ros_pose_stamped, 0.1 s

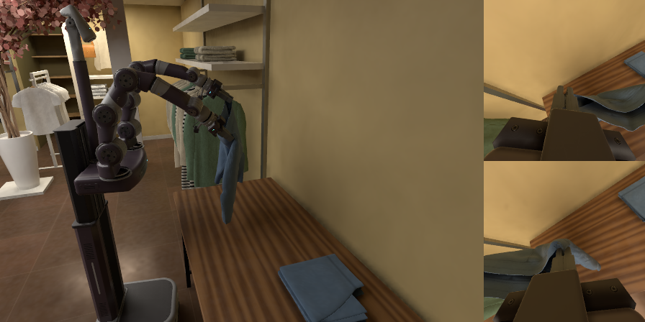R 570 -145 506, 69 19 -70, -8 -94 -33, 3. L 605 101 643, 82 -7 -57, -36 -84 -41, 6. Base. Camera 414 -1397 877, 15 92 -36, 99 -17 -1
right_pose: {position: {x: 0.5700, y: -0.1453, z: 0.5062}, orientation: {x: -0.917, y: 0.097, z: -0.361, w: 0.141}}
right_gripper: {position: 0.0031}
left_pose: {position: {x: 0.6052, y: 0.1014, z: 0.6426}, orientation: {x: -0.844, y: 0.265, z: -0.454, w: 0.102}}
left_gripper: {position: 0.0060}
base: {forward: 0.0000, left: 0.0000, turn_left: 0.000}

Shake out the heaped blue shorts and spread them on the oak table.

right_pose: {position: {x: 0.5685, y: -0.1525, z: 0.5213}, orientation: {x: -0.920, y: 0.074, z: -0.368, w: 0.113}}
right_gripper: {position: 0.0053}
left_pose: {position: {x: 0.5970, y: 0.1143, z: 0.6337}, orientation: {x: -0.867, y: 0.219, z: -0.441, w: 0.081}}
left_gripper: {position: 0.0053}
